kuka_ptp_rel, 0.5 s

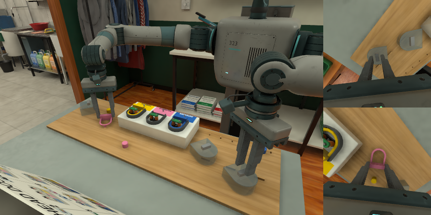R joints 98 67 -99 106 -88 87 -4, 554 -434 890, 0 0 -100, 68 -73 0, 51. L joints 97 36 -92 111 -84 90 40, 558 146 935, 0 0 -100, -57 -82 0, 26. Torso joints 632. Camera 971 186 1327, -69 -52 -50, -59 81 -3

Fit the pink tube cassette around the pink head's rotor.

R: PTP_REL {A1 6.97, A2 -2.90, A3 5.08, A4 3.51, A5 6.55, A6 9.49, A7 5.55}
R: GRIP(41.2)
L: PTP_REL {A1 -0.01, A2 0.05, A3 0.00, A4 0.01, A5 -0.01, A6 -0.02, A7 -0.04}
